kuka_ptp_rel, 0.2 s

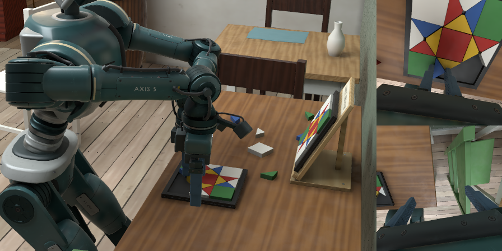R joints -14 112 16 106 110 -85 20, 386 -429 220, 0 0 -100, 0 -100 0, 110. L joints 76 11 -94 107 -105 88 88, 333 -30 37, 0 0 -100, -16 -99 0, 24. Torso joints 361. Base. Camera 449 -1470 818, -7 91 -41, 100 9 2

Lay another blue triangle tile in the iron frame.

L: PTP_REL {A1 -0.12, A2 -0.05, A3 -0.11, A4 -0.09, A5 -0.14, A6 -0.10, A7 -0.01}
L: GRIP(18.8)
